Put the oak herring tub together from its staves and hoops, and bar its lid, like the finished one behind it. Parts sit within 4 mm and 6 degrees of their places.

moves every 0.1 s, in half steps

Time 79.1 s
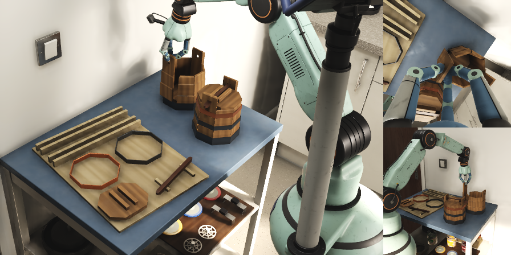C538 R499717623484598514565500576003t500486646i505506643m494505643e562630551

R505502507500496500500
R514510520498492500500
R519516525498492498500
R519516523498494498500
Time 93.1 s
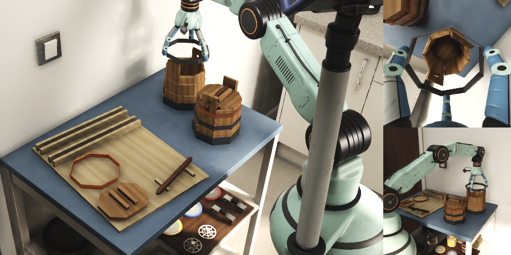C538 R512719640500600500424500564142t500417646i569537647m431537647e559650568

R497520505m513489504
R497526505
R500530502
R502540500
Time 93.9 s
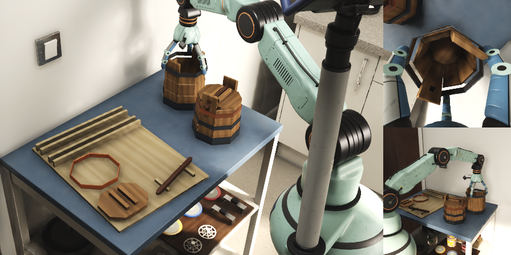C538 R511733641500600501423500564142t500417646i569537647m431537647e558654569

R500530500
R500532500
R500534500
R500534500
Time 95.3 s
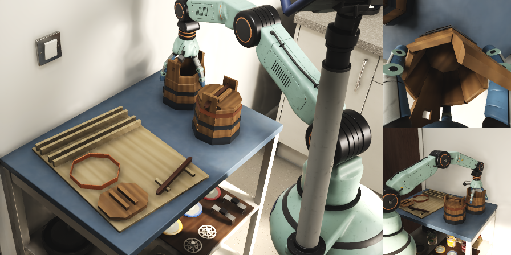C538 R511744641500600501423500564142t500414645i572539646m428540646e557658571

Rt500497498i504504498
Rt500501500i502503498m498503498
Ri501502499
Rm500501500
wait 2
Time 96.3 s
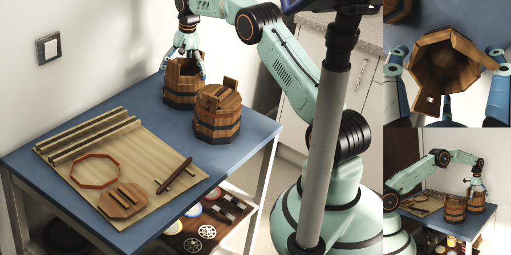C538 R511736641500600501423500564142t500417645i572541646m428541645e558656570

R499416496t500506502i492496503m508496503
R495420487502496502500t500498499i502502499m498501499
R486432470503488505500
R472462440508478511500t500496499
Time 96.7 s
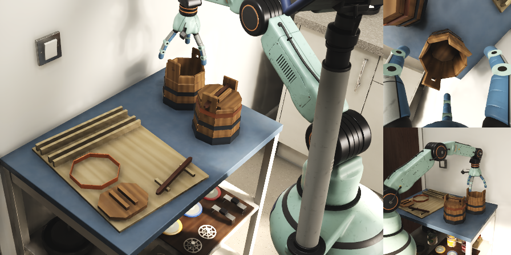C538 R509720636497600503419496559142t500416645i572542646m428541645e559647565

R460492414513470516500
R458504400516466517500i501500500
R457506396518464517500
R455508399518464517500
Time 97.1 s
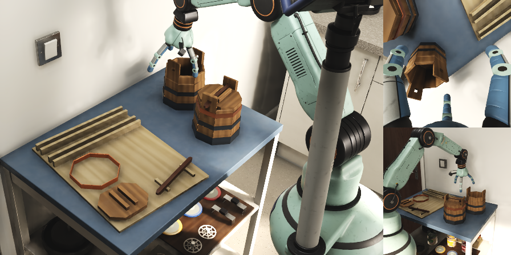C538 R499721615482598513409479535142t500415645i573542645m427542645e563628549

R456508401519464515500
R456510401518466509500
R452512402516466507500
R450516402515466503500
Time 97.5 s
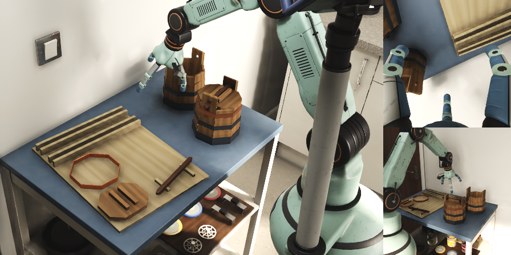C538 R489723594471594520405469507142t500415645i573542645m427542645e564619536

R448518404512468500500
R449520406509468496500
R447522407509468492500
R445524407506470489500
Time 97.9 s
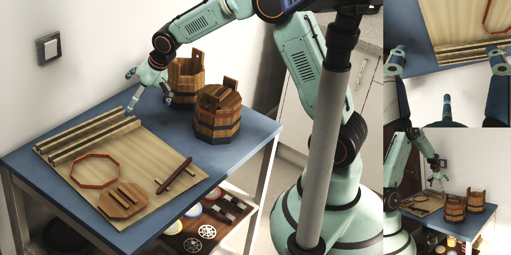C538 R478727573470593521405474481142t500415645i573542645m427542645e560618528

R441526410504470487500
R442528414501468484500
R442530414498468480500
R440532414494470481500
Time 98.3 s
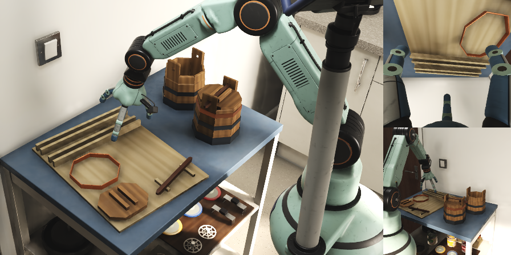C538 R465734554479597515410487459142t500415645i573542645m427542645e549624523

R440534414494470481500
R440534416492470481500
R443538418492468479500
R452554432490468480500
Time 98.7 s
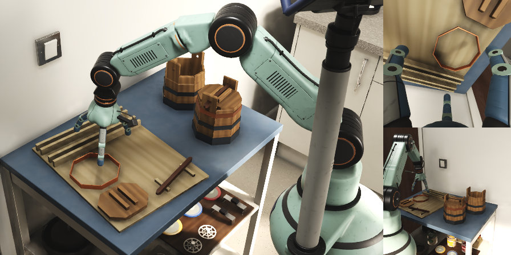C538 R454741537490599507419496442142t500415645i573542645m427542645e535636518

R464568450488472482500
R480572473489480488500
R495562493495490493500
R500534500
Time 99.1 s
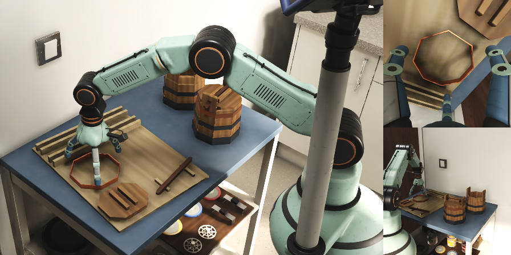C538 R450756530501600500428501430142t500415645i573542645m427542645e525651518

R500512500
hold
hold
R500514508
R498530513498500502500
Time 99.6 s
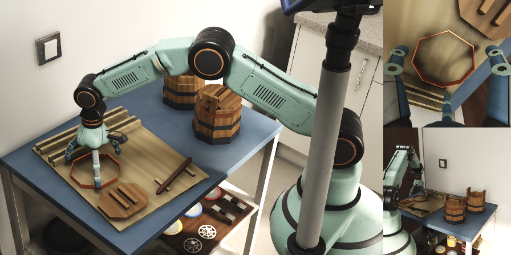C538 R450758531500600500428500430142t500415645i573542645m427542645e524653518

R498536511
R501532504
R500518500
R500506498
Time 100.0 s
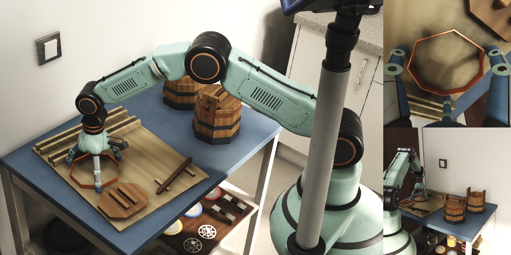C538 R449764532499600499428499430142t500415645i573542645m427542645e523656519

hold
hold
Rt500507501i494497501m503498501
Rt500514501i489494501m509495501
Rt500514501
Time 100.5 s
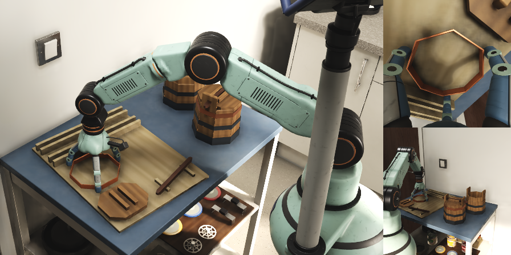C538 R449764532499600499428499430142t500422646i568540646m430540646e523656519

Rt500505501i498499501m503498501
Rt500503503i492495504m509495504
Rt500508504i485490506m516490506
Rt500512504i481488505m519488506
hold
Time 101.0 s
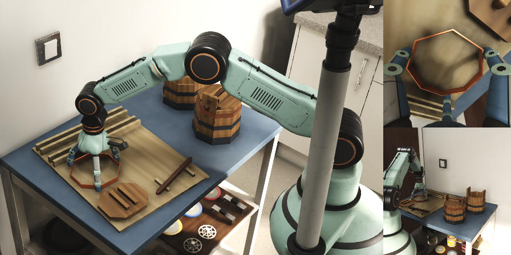C538 R449764532499600500428499430138t500423647i566538647m433538647e523656519

Ri483491504m517490504
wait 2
R503472504500502500500
R509442513502506502500
R526430538506516509500
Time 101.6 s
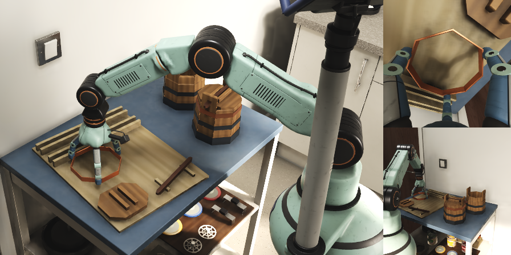C538 R450758533499600500427499432138t500423647i566538647m433538647e525652519

R545436562509526515500
R556440575510530518500
R556444576508532519500i484490504m516490504
R556444576508532519500
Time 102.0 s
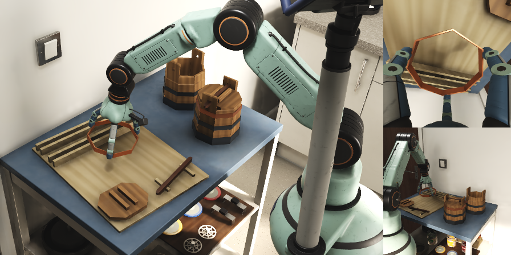C538 R461745548486599508414492449138t500423647i566538647m433538647e538634523

R554444577508530519500
R554446577506530519500
R556446578504532520500
R555450581501532516500
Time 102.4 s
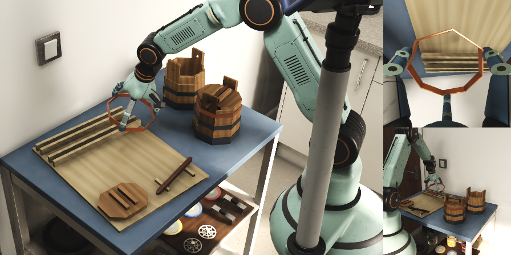C538 R474732568473595518406479473138t500423647i567538647m433538647e553622527

R553454581499530515500
R554456585496530513500
R552458585494530509500
R553462589491532506500
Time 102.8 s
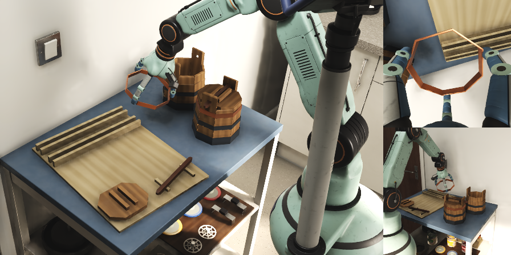C538 R485722586470593521405470496138t500423647i566538647m433538647e563617530

R551464592489532504500
R549470594488530500500i484490504m515489504
R547474595487530496500
R548478596484532493500
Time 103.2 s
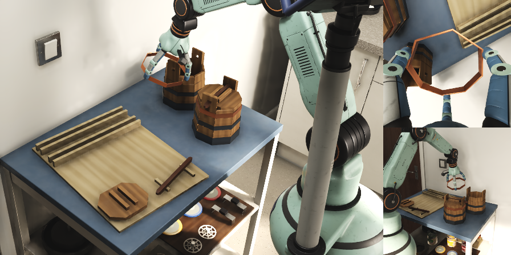C538 R496716607475595517407471521138t500422647i566538647m433538647e566619538

R546482597484532491500
R546482599484532489500
R546484599483532487500
R544492599483534485500
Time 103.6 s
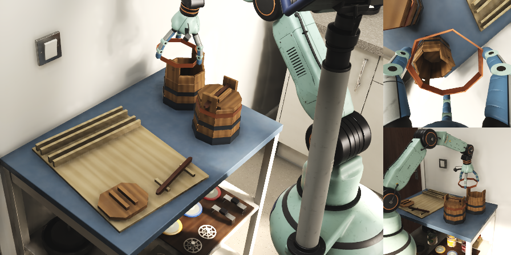C538 R506713628487599509413484546138t500422647i566538647m433538647e565629552

R541502592484534483500
R530520567486530482500
R516534538489524486500
R505524513496512491500t501513503i485489504
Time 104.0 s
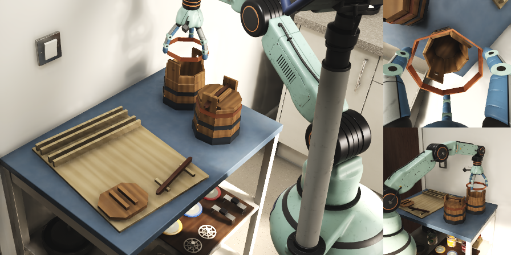C538 R512718640499600500423499564138t500422647i566538647m433538647e560648567

R501508504499504496500
hold
hold
R496510499502500502500
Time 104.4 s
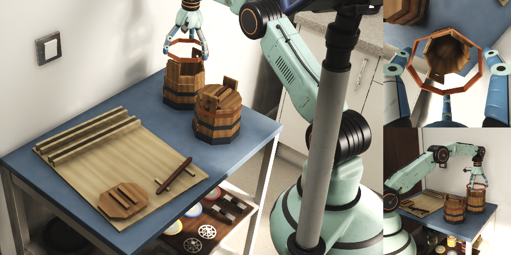C538 R512718641500600500424500565138t500422647i566537647m433538647e560651568

R493522497504500501500
R496526499
R500528500
R500538500
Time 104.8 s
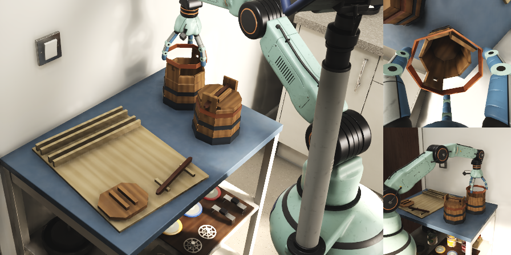C538 R511725640499600502424498565138t500422647i566537647m433538647e559650568

R500548500
R500542500
R500532500
R500528500
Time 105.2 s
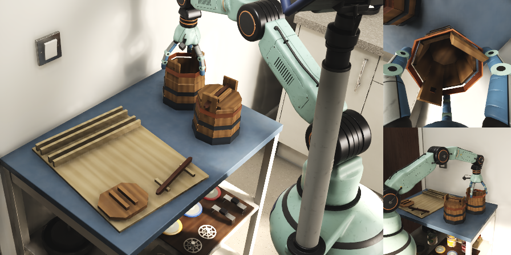C538 R511733640499600502424498565138t500422647i566537647m433538647e559652569

R500528500
R500530500
R500530500
R500520500
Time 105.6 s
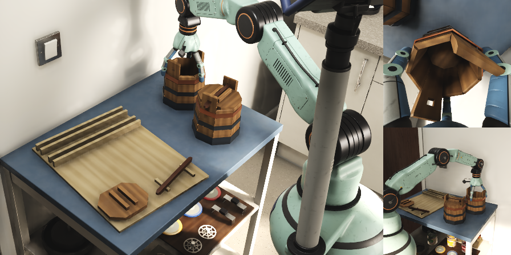C538 R511740640500600502424499565138t500422647i566537647m433538647e558655570

Rt501513503i485488504m514489504
hold
R500500500
Rt501510502i489492503m511492503
R500500500t500504501i496497501m504497501
Rt500499500i501501500m499501500
Rt500497500i503502500m497502500
Rt500495499i504503499m496503499
R500500500t500495499i505504498m496503499
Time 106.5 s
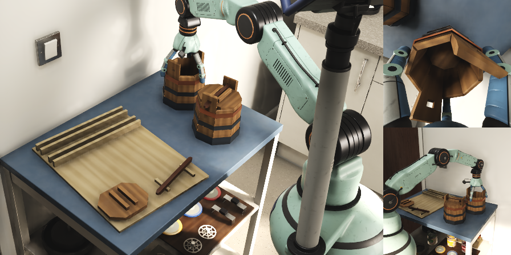C538 R511740640499600502424498565142t500418646i569539647m429539647e558655570

Rt500497499i505504498
Ri505504498
Rt500501500
Ri502501499m500501500
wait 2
Ri499499500
hold
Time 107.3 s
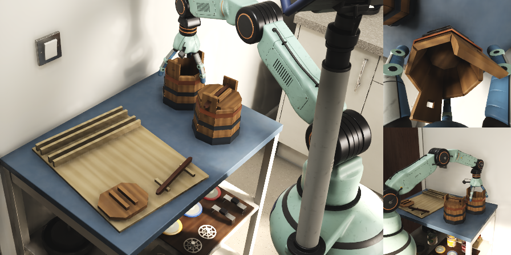C538 R511740640499600502424498565142t500416645i574543645m426542645e558655570

hold
Ri499499500
hold
R500494500t500506501i495497502m508496501
R500470500t500513501i491495502m513493501
R500440500i492495502m510494501
R500420500t500504501i488493501m510494500
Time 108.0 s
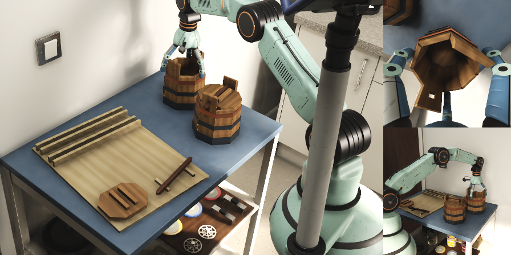C538 R511734641499600502424498565132t500426646i566538647m437536647e559653569

R500412498500498502500t500494500i490494500m498501500
R498412488504490507500i490494500
R494418471509480513500i490494500
R489448435511474514500i490494500
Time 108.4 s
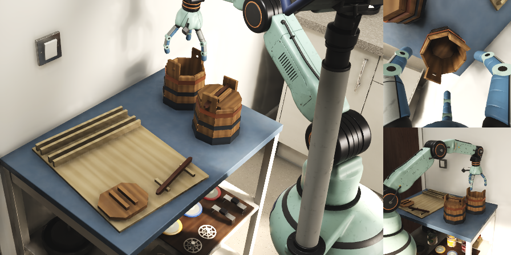C538 R510715638494600505419492559128t500421646i555532647m436537647e562641563

R481482404513470514500i490494500
R478502392513470512500i490494500
R478508390512472510500t500508501i498499500m505497501
R478512392512472510500t500515502i493496500m512493502
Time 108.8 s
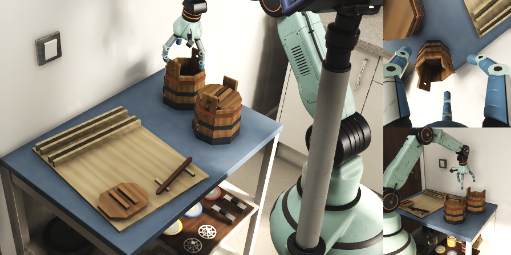C538 R506714616483598513410479538119t500422647i544525647m436537647e568622545

R478512390512472510500t500514500i497498500m508495500
R478512392512472508500t500512499m508495499
R476514393511472506500t500509499m507496499
R474516393511472504500t500509499m508495499
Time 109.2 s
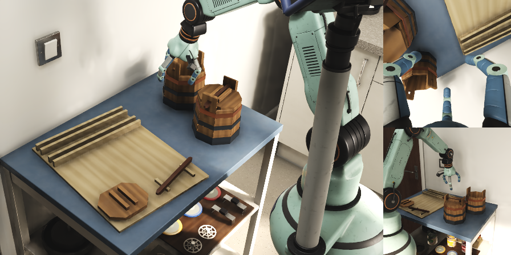C538 R502716595474595517406471518099t500437647i541524647m446531647e572613530

R473518395508474500500t500509500m510495500
R473522393508472498500t500510500m510495500
R471524394507472496500t500509500m504498500
R469524398507472493500t500501500m504497500
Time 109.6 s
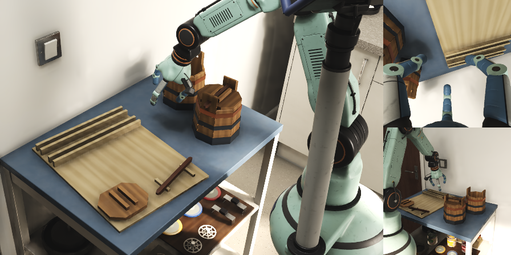C538 R495721569470593519405471494082t500450647i541524647m457525647e573610521

R469528398504472491500t500501500i498499500
R467532398502472489500t500505500i491495499m509495499
R465534399501470485500t500503500i499500500m501499500
R464534401499470484500t500505499i495497499m506497499
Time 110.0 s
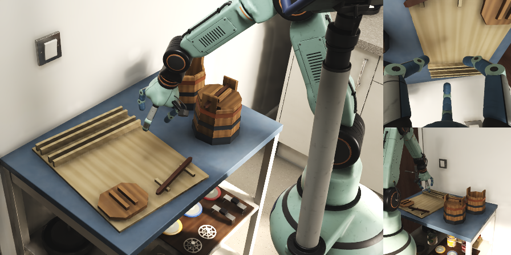C538 R488727547474595516406479472071t500454647i536521646m462522646e567611516

R464538401496470482500t500499500i504503500m497502500
R464540403496470482500
R465540405494470481500
R462540404492470481500
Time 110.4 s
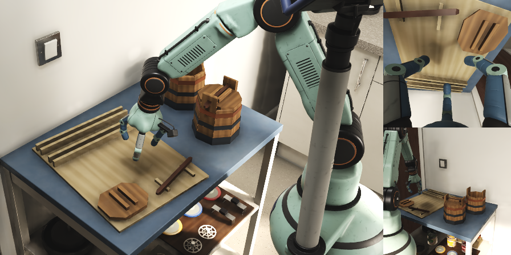C538 R481736525485598509413492452076t500453647i540523646m460523646e555617512

R462540404492470481500i501500500
R465544405491470484500
R468548413491472485500
R477552437492480489500
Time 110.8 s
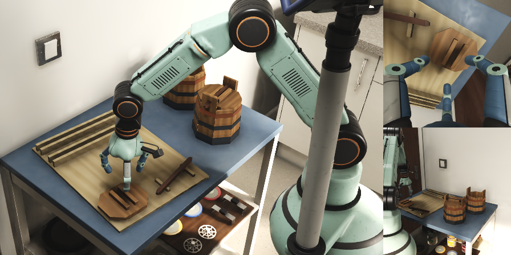C538 R474745505497600502425499434077t500453647i540523646m460523646e541627505

R487550468495490495500
R496532489
hold
hold
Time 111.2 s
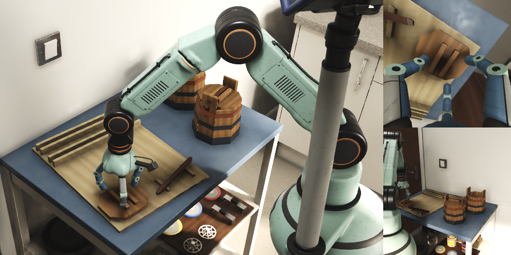C538 R472752500500600500428500431077t500453647i540523646m460523646e536632504

hold
R501516504
R503530505
R503534504
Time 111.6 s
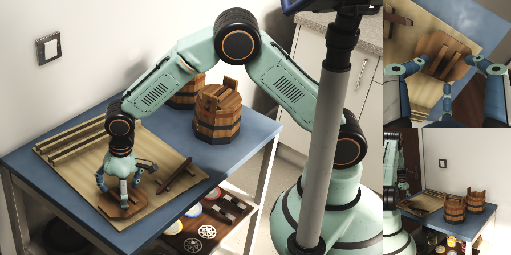C538 R472755501500600500428500431077t500453647i540523646m460523646e535633504

R500530502500498500500
R500518500
hold
hold
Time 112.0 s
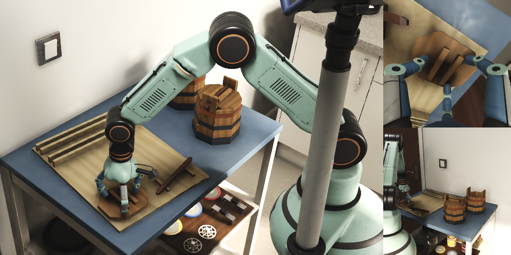C538 R473759501500600500428500430077t500453647i540523646m460523646e533635504

R500500500t500506500i495497500m505497500
Rt500512500i490494500m510494500
Rt500512500i490494500m510494500
Rt500512500i490494500m510494500
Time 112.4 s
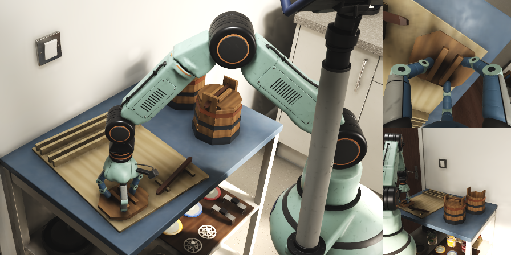C538 R472760501500600500428500430060t500463647i533519647m467519646e533635504

Rt500502499i497498499m502498499
Rt500506498i494495498m506496498
Rt500511496i489492496m511492496
Rt500513496i489491496m512491496
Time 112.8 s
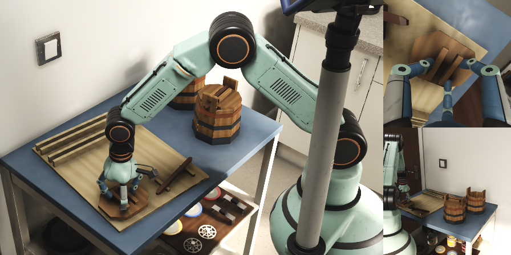C538 R472760501500600500428500430050t500464646i526518645m474518645e533635504

R500500500t500515496i489490496m511490496
Rt500516495i493490497m506490497
Rt500515496i495490498m504490498
Ri496490498m503489498
hold
R500496500i497489498
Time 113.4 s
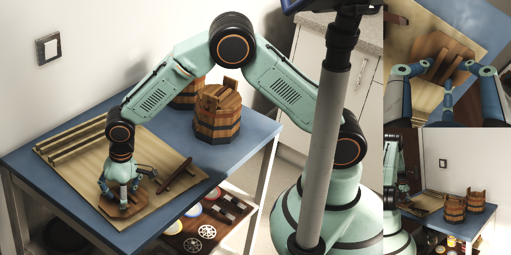C538 R472760501500600500429500430046t500464647i523517645m476516645e533635504

R501470504500502500500
R505444513502504502500i498488498m502489498
R516436542505514507500
R527442572507522513500
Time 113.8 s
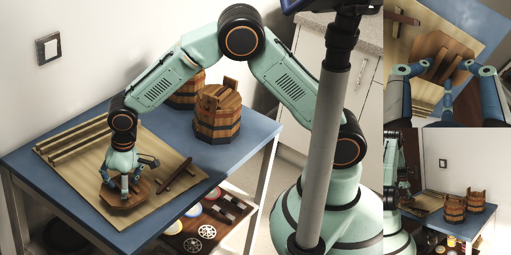C538 R473752503498600501427500432046t500463647i524516645m476516645e539629506

R532448587507526515500i499489498m501489498
R534450589507528515500
R532452587507528517500
R532450589507528517500
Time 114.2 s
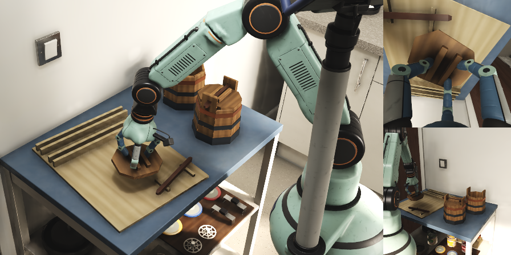C538 R480739524486599508414492450046t500463647i524515645m476515645e552619512

R534452589505528517500
R532452589503528516500
R532454589503528516500
R533456591501528514500
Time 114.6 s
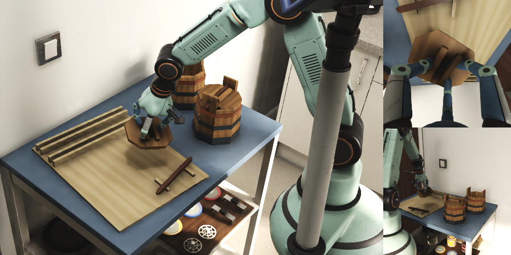C538 R487729544476596515407481469046t500463647i524515645m476515645e565612516

R531458592500526512500
R529460594498526511500
R527464596496528509500
R527466596495526507500
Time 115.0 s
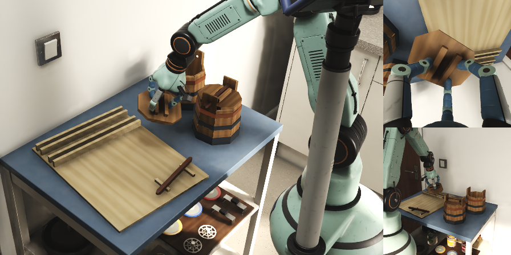C538 R493721565471594518404472489046t500463647i524515645m476515645e572610520

R528468598493526505500
R526470601493526504500
R524474601492526500500
R522476602489528498500
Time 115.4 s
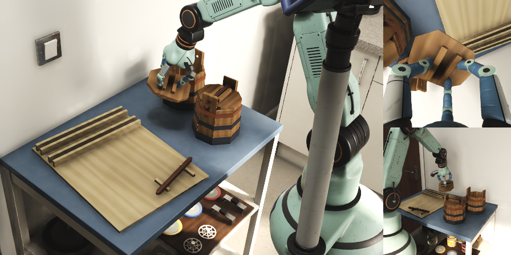C538 R499714587472594517405470509046t500463647i524515645m476515645e573611527

R523480604489528496500
R523484604489526494500
R521484604486526493500
R520486602488526490500
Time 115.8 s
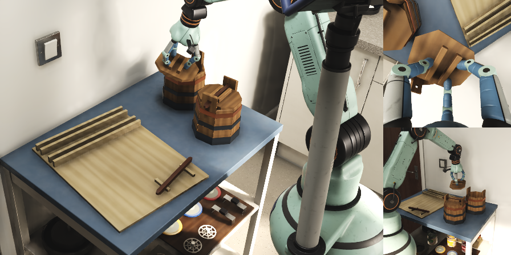C538 R504710609479597512408476531046t500463647i524515645m476515645e569618540

R521486604487528488500i491493496m509493496
R521488604487528488500
R519494604489528488500
R517502596489528486500
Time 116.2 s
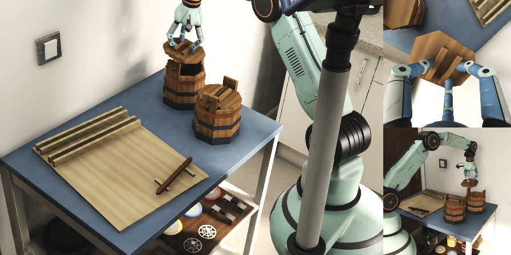C538 R508708629489599506414487549043t500464647i521516645m479516644e564635558

R512520569491526485500i496491497m504491497
R506534540493522487500
R501526514496512493500
hold
